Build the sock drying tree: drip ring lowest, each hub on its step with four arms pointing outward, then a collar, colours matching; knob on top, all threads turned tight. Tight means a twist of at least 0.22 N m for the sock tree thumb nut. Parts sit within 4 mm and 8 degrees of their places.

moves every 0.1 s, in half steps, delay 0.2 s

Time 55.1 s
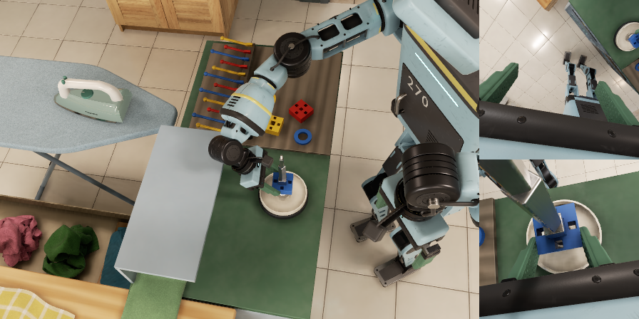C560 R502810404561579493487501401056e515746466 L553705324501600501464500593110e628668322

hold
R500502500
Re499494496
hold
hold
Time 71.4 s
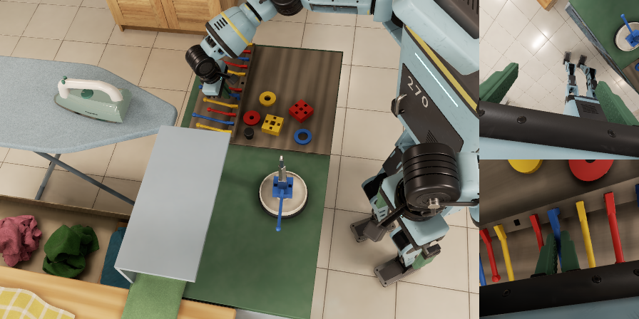C560 R463818493526596513477519405007e514738517 L553705324501600501464500593110e628668322

R540440456e508456521
R562450431500498500500e509458518
R576464415e505470509
R582476407500498500500e501478496
R578484400e494484477
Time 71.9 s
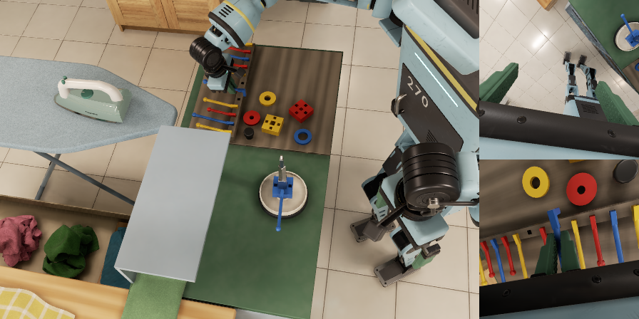C560 R474802482525596513478519404007e516726523 L553705324501600501464500593110e628668322

R568482392498498501500e486486458
R557488385e480492435
R539486379500498500500e479494417
R519484374e481496400
R504488372501498502500e486502388
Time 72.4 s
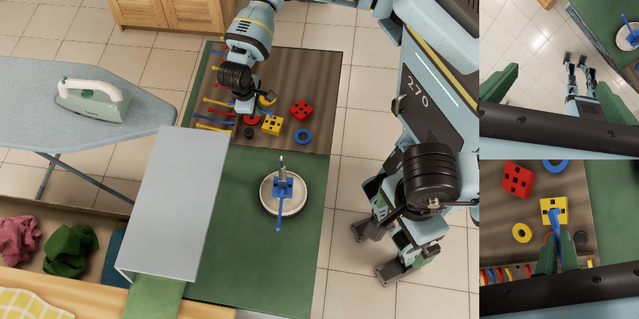C560 R492797453524596514479520404007e512723509 L553705324501600501464500593110e628668322

R490488372499496502500e494506379
R480488375e503510375
R481496385e513518376
R482508399501498502500e520526385
R488526433e519530418
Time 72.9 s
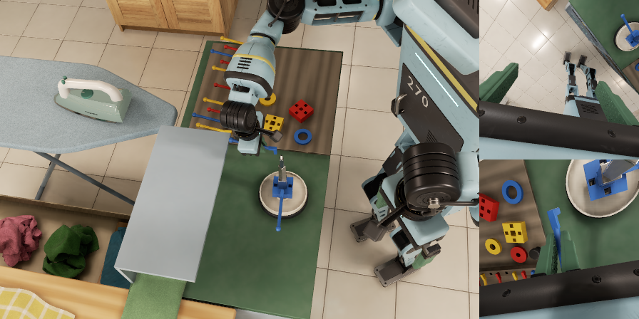C560 R491794419523596515481519404007e512725475 L553705324501600501464500593110e628668322

R495550466e512536455
R501546489e506526486
R510536497
R508520500
hold
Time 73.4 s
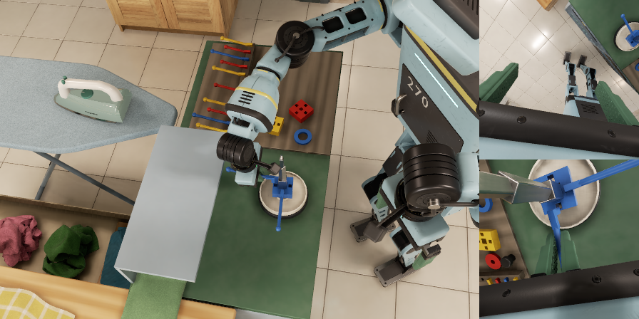C560 R490803406523596515482520404007e515733463 L553705324501600501464500593110e628668322

hold
hold
R499506502
R501514504502498499500
R501518502
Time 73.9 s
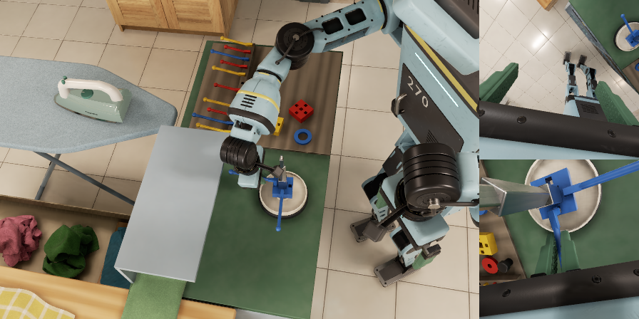C560 R491804405522596515482519404007e515733463 L553705324501600501464500593110e628668322

R500516500502500499500
hold
hold
hold
R498508501
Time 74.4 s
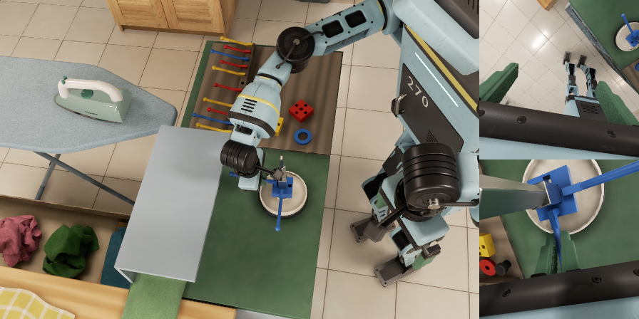C560 R491808406523596516482521404007e515735462 L553705324501600501464500593110e628668322

R498518501
R498520501
R498514501
R498508501
hold
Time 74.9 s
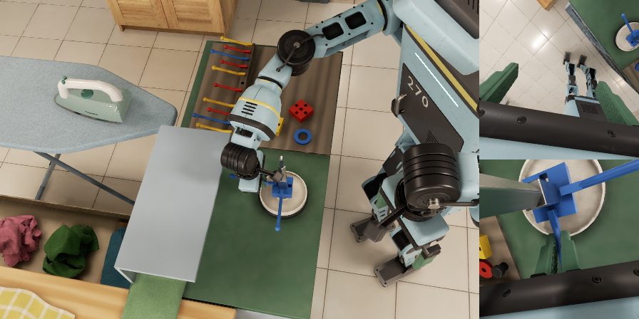C560 R491811406523596516482521404007e516737461 L553705324501600501464500593110e628668322

hold
hold
R498502501500500500515
R499500502
hold
R500498500
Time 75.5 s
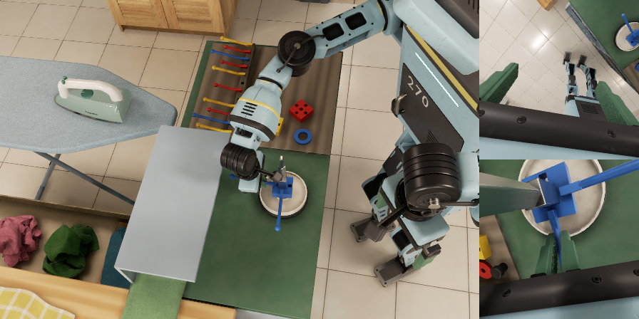C560 R491811406524596516482521404011e516738461 L553705324501600501464500593110e628668322

hold
hold
hold
hold
R495478495
R490456494
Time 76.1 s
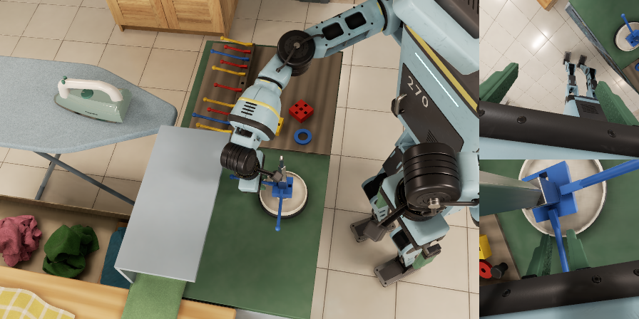C560 R491811406523596516482521404022e516738461 L553705324501600501464500593110e628668322

R492436502
R498432521501500502500e488450530
R502446560502502501500e478446570
R508470597504502501496e474458607
R506488619504502501500e480470622
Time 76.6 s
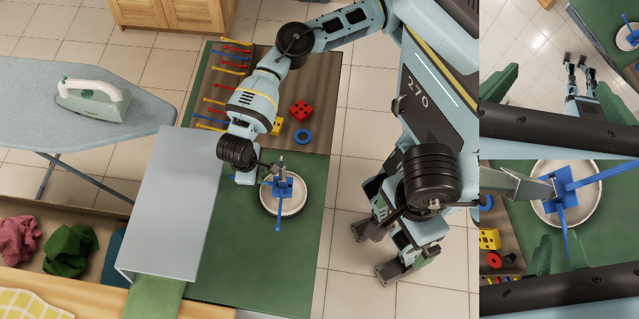C560 R489799407522596517482521404022e515730464 L553705324501600501464500593110e628668322

R501492624502504501500e490476621
R484494623504504501500e500482606
R464498618504502501500e504492584
R437496602504502501500e505500557
R414498588506502500500e501508525
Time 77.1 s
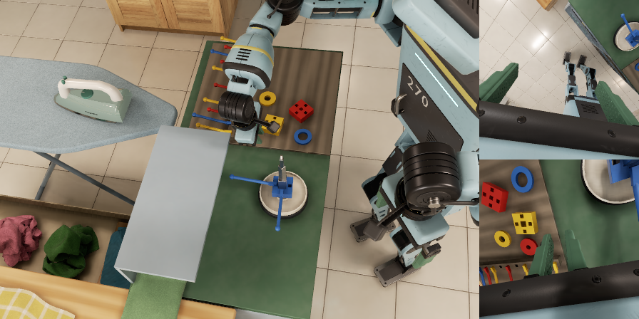C560 R488794441521596519479524405018e511721499 L553705324501600501464500593110e628668322

R400506575507504502500e496516493
R397512564
R410530550505502503500
R432560538
R462574521503500503500
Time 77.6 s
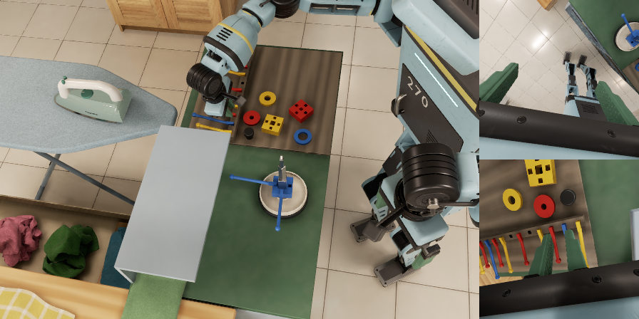C560 R466794461520595522476526407018e511725499 L553705324501600501464500593110e628668322

R485572506503500503500
R499562502
R502548501
R502526501
hold
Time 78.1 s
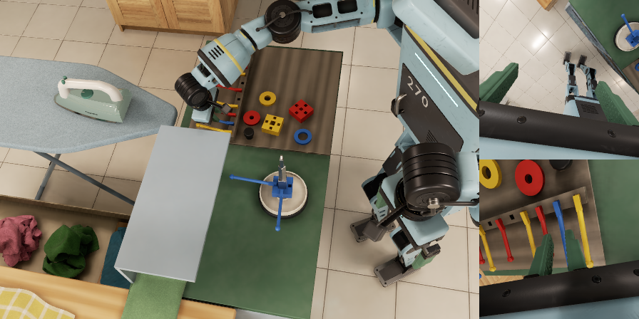C560 R456813466520595524475529408018e510740489 L553705324501600501464500593110e628668322

hold
R504518505
R507534509501502502500
R509538510
R506528507e501506502
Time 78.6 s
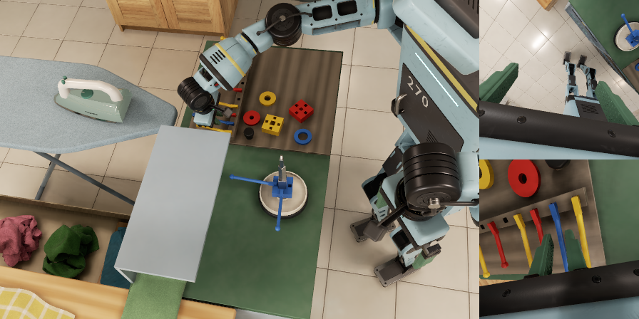C560 R457816467519595524475528407018e511741490 L553705324501600501464500593110e628668322

R503516503
hold
hold
R500500500500500500482
hold
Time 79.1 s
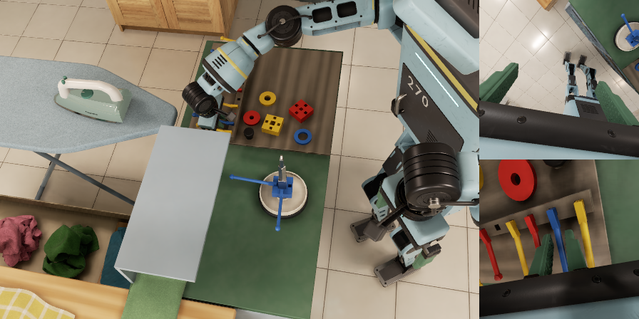C560 R458823468519595524474529408018e511743491 L553705324501600501464500593110e628668322

hold
hold
hold
hold
R500488500
R500476500
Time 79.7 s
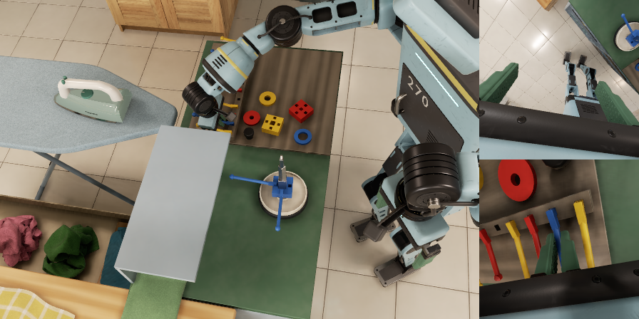C560 R458823468519595524474529408007e511743491 L553705324501600501464500593110e628668322

R500464500
R504460499499498498500
R521462494499488498500
R542468486500474500500
R557478482501458502500
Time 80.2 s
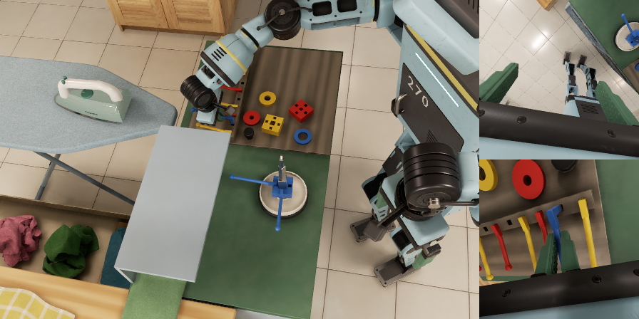C560 R459814468519595524476529407007e510738494 L553705324501600501464500593110e628668322

R569486479500444500500e506458544
R572490476500434500500e506462536
R572490474500428500500e506470529
R569492473499424498500e506476523
R564492470499422498500e506478515
